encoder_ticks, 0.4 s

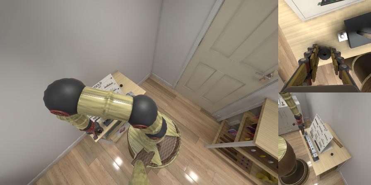R joints -37 19 41 105 -1 14 53, 375 259 824, 0 -1 -100, -25 -97 1, 29. Torso joints 280. Base. Camera 21 146 1755, 33 -38 -86, -75 -67 1
1627,2270,2517,3248,2035,2207,2650,29,280,0,0,2048

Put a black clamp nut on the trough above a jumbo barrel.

1626,2256,2513,3256,2034,2218,2651,0,280,0,0,2048
